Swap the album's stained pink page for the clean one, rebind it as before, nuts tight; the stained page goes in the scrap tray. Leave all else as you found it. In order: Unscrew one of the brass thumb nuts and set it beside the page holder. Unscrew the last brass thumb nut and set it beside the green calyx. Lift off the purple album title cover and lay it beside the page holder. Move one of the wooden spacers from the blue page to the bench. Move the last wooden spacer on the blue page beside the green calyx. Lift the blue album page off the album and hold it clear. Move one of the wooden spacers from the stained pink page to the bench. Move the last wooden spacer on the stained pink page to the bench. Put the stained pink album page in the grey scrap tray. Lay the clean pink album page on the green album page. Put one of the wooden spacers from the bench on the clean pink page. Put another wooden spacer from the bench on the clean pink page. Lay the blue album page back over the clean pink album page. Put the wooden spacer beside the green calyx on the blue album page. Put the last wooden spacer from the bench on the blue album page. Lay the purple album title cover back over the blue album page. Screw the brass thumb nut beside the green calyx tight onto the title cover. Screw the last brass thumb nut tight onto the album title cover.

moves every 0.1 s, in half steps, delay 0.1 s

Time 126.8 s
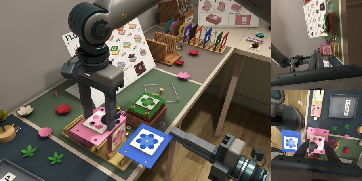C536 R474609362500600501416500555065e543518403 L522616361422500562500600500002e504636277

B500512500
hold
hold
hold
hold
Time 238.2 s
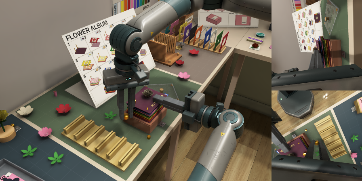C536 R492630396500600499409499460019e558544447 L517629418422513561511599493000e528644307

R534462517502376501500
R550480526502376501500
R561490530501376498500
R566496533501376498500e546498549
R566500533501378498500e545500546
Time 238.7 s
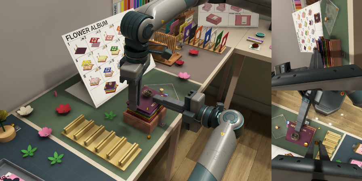C536 R502624401500600500481500402019e565541455 L517629418422513561511599493000e528644307

R557506530500384500500e542506543
R544514523500396500500e532512532
R527518513501420498500
R515518506501444498500
R506512501501468498500
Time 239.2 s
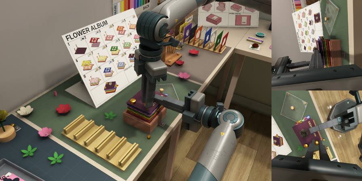C536 R510626405500600500543500410019e571542461 L517629418422513561511599493000e528644307

R503506499
hold
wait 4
R501500498499498502500
R500500500499494502500
R500502500499488502500
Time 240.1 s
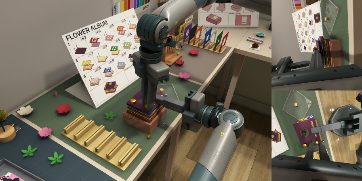C536 R510628405501600500552500415019e571543462 L517629418422513561511599493000e528644307

R500502500500480500500
R501506498500478500500
R501510498
R501512498
R501512498502496501500
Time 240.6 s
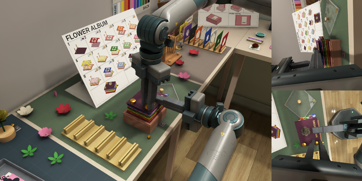C536 R510629406500600500561500421019e572544462 L517629418422513561511599493000e528644307

R500510500
R501498498500500500500 L501498498500500500500
R500498500
hold
hold
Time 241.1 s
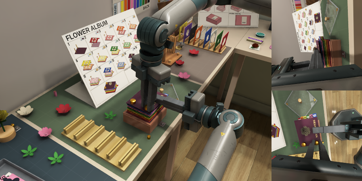C536 R510630405500600500563500422019e571545462 L517629418422512561510599493000e528644307

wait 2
R500498500500504500500
R500498500500522500500 L501504498
R500498500502546501500 L501508498
R500500500502582501500
R500500500500612500500 L501510498
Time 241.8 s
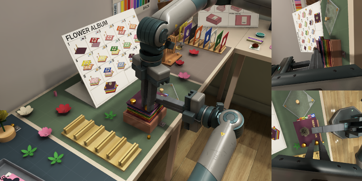C536 R510630405500600500555500416019e571545462 L517629418422512561510599493000e528644307

R500500500500630500500
R500500500500638500500e496496495
R500500500500640500500
R500500500500640500500
R500500500500640500500
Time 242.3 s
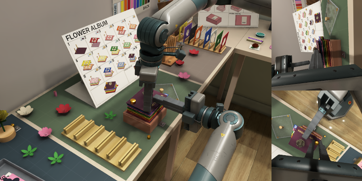C536 R510630405500600500463500407019e571544462 L517629418422511561510599494000e528644307

R500500500501640498500
R502500501501642498500e498498499
R502500501501642498500
R502500501500642500500
R502500501501640498500e496492495
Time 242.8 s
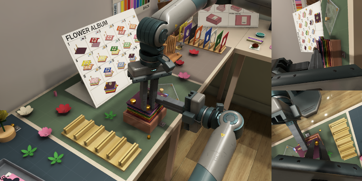C536 R510630405500600500405500470019e571544461 L517629418422511561510599494000e528644307

R502500501501640498500
R502500501501640498500
R502500501501642498500
R502500501501642498500
R502500501498642499500e500496500
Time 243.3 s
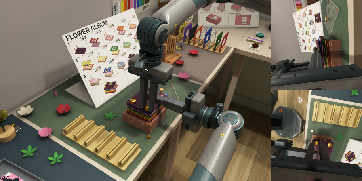C536 R510630405500600500429500571019e571542461 L517629418422511561510599494000e528644307

R502500501498640499500
R503500499498640499500
R503500499500640500500
R503500499501642498500e498492496
R503500499498642499500
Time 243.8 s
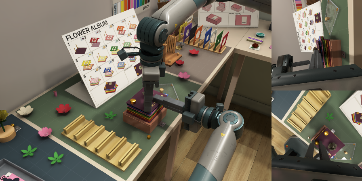C536 R510630405500600499520501598019e571541461 L517629418422511561510599494000e528643307

R503500499498642499500
R501500498498640499500
R501500498500640500500e496492495
R501500498501640498500
R501500498501642498500
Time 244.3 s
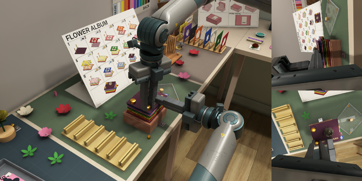C536 R510630405499600499593501537019e571539461 L517629418422511561510599494000e528644307

R501500498498638499500e498492496
R500500500498620499500
R500500500498594499500
R500500500501558498500
R500500500501530498500
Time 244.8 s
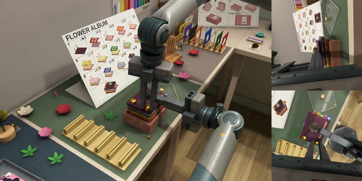C536 R510630405499600499592501460019e571537460 L517629418422511561510599494000e528644307

hold
hold
hold
hold
R501500498500500500510
R501500498500500500507
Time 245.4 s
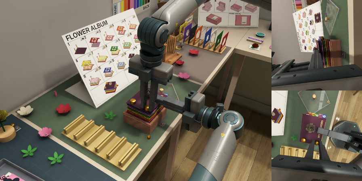C536 R510630405499600500585500448019e570537460 L517629418422511561510599494000e528644307

hold
hold
R501498498500488500500
R500498500500466500500
R500500500500434500500
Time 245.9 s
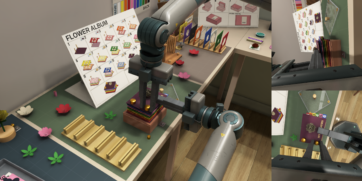C536 R510630405499600500587500451026e570537460 L517629418422511561510599494000e528644307

R500500500500402500500
R501500498500378500500
R501498498500366500500e502508504
R501498498500362500500
R503498499500360500500
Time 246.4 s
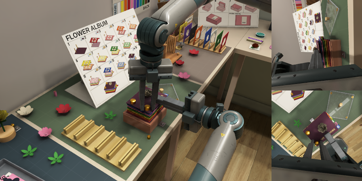C536 R510630405500600499598500521026e571539461 L517629418422511561510599494000e528644307

R503500499500360500500
R503500499499358502500e502510504
R501500498499358502500
R500498500499358502500
R501498498500360500500
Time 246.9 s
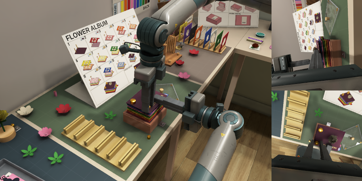C536 R510630405500600499536501593026e571541461 L517629418422511561510599494000e528644307

R500498500500360500500
R501498498500360500500e498508499
R501500498500358500500
R501500498499358502500
R501500498499358502500e498506499
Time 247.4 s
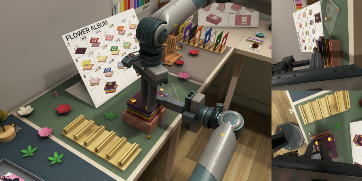C536 R510630405501600499434501575026e571543461 L517629418422511561510599494000e528644307

R500500500500360500500
R500498500500360500500
R500498500500360500500
R501498498499358502500e500502500
R502498501499358502500
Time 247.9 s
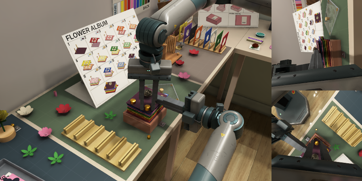C536 R510630405501600500400501496026e571543461 L517629418422511561510599494000e528644307

R501498498501358503500
R500498500502360501500
R501500498502360501500
R501500498500360500500
R501500498500358500500
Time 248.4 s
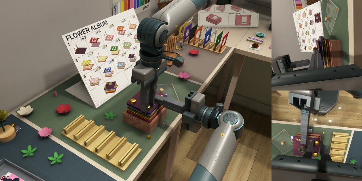C536 R510630405500600500448500414026e571544462 L517629418422511561510599494000e528644307

R500498500500358500500e500500500
R500498500500358500500
R500498500500372500500
R501500498500392500500
R501500498502424501500
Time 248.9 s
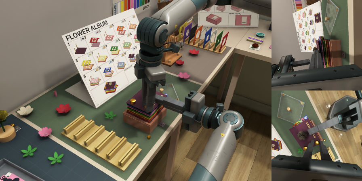C536 R510630406500600500541500409026e571545462 L517629418422511561510599494000e528644307

R501500498502456501500
hold
hold
hold
hold
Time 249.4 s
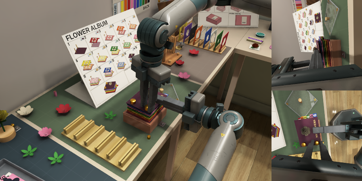C536 R510630405500600500563500422026e571545462 L517629418422511561510599494000e528644307

R501498498500500500486
hold
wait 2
R500498500500512500500
R500498500500534500500
R500498500500566500500
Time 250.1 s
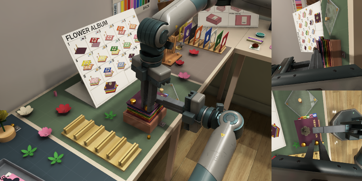C536 R510630405500600500562500422019e571545462 L517629418422511561510599494000e528644307

R500498500500598500500e500498500
R500498500500622500500
R500498500500634500500
R500498500500640500500e500496500
R500498500500640500500
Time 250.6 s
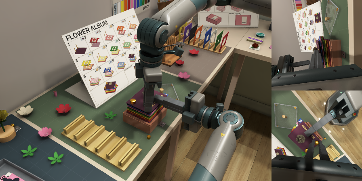C536 R510630405500600500502500400019e571545462 L517629418422511561510599494000e528644307

R500498500500640500500
R500498500500640500500e500496500
R502498501500642500500
R502498501500642500500
R502498501500642500500e498494496
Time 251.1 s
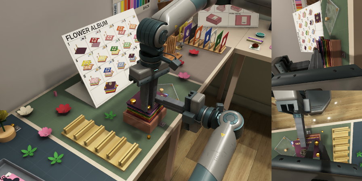C536 R510630405500600500412500452019e571544461 L517629418422511561510599494000e528643307

R502498501500642500500
R502498501500640500500
R502498501500640500500
R502498501500640500500
R502498501500642500500e500494500
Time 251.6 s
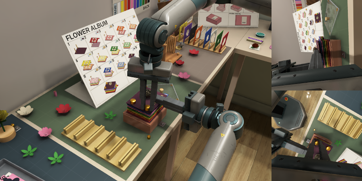C536 R510630405500600500411500546019e571543461 L517629418422511561510599494000e528644307

R500498500500642500500
R501498498500642500500
R501498498498642499500e500494500
R501498498498640499500
R501498498498640499500
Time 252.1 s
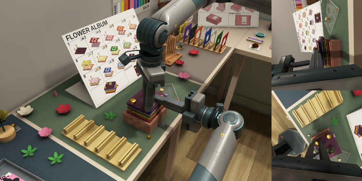C536 R510630405500600500491501600019e571541461 L517629418422511561510599494000e528643307

R501498498498640499500
R501498498498642499500e499490497
R501498498498642499500
R501498498500642500500
R500498500500640500500
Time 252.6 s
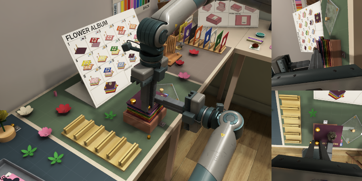C536 R510631405500600499578500563019e571539461 L517629418422511561510599494000e528644307

R500498500500640500500
R500498500500640500500
R500498500500630500500
R500498500500610500500
R500498500500578500500
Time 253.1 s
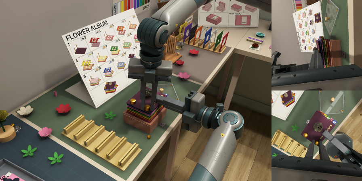C536 R510631405500600500596500472019e571539460 L517629418422511561510599494000e528644307

hold
R500498500500518500500
hold
hold
hold
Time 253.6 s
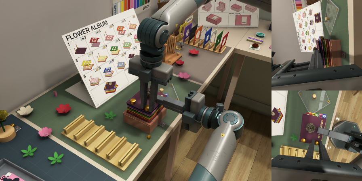C536 R510631405499600500586500448019e571538460 L517629418422511561510599494000e528644307

R500498500500500500510
R500498500500500500507
hold
hold
R501500498500496500500
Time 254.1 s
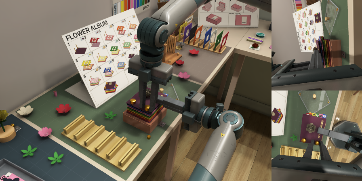C536 R510630406499600500586500448026e571538460 L517629418422511561510599494000e528644307

R501500498500478500500e500496500
R501500498500452500500
R501498498500418500500
R501498498500390500500
R503498499500370500500
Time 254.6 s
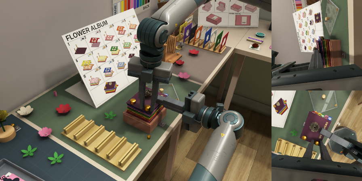C536 R510631405500600500597500475026e570538460 L517629418422511561510599494000e528644307

R503500499500362500500
R503500499500360500500e502510504
R501500498499360502500
R501498498499360502500
R501498498500360500500
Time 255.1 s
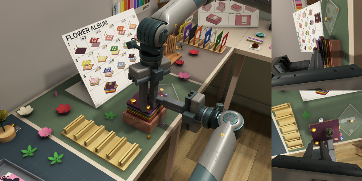C536 R510631405500600499576501565026e571540461 L517629418422511561510599494000e528644307

R501498498500358500500e498506499
R501498498500358500500
R501498498499358502500
R501498498499360502500
R500500500499360502500
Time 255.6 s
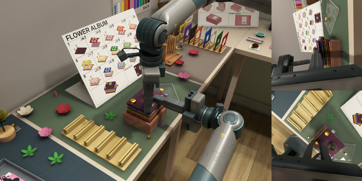C536 R510630405501600499487501599026e571542461 L517629418422511561510599494000e528644307

R500500500500360500500e498506499
R500500500502358501500
R501498498502358501500
R501498498500358500500
R503500499500360500500
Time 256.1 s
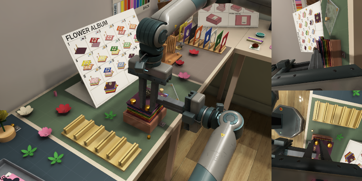C536 R510630405500600500410500544026e571543461 L517629418422511561510599494000e528644307

R500500500500360500500e498506499
R500498500500360500500
R500498500500358500500
R501498498500358500500
R501498498500358500500e500500500
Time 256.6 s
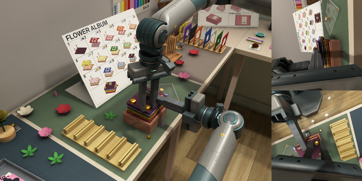C536 R510630406500600500419500441026e571544461 L517629418422511561510599494000e528644307

R501498498500360500500
R501498498500360500500
R501500498500360500500
R500500500499360502500
R500500500499362502500e500502500
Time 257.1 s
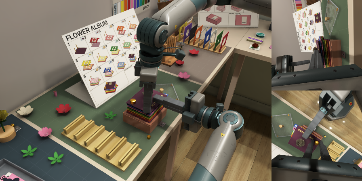C536 R510630405500600500505500400026e571545462 L517629418422511561510599494000e528644307

R500500500500380500500
R501498498500406500500
R501498498500442500500
R501498498500470500500
hold
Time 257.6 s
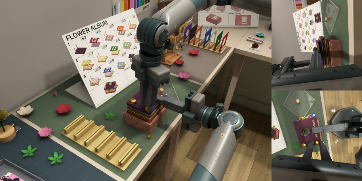C536 R510630405500600499562500421026e571545462 L517629418422511561510599494000e528644307

hold
hold
R503500499500500500486
hold
hold
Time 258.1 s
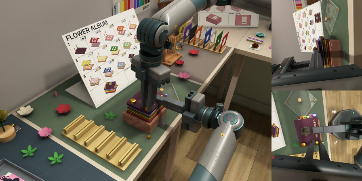C536 R510630405500600500563500422019e571545462 L517629418422511561510599494000e528644307

hold
R500498500500504500500
R500498500500522500500
R500498500500548500500
R500500500500582500500
R502500501500612500500
R502500501500630500500
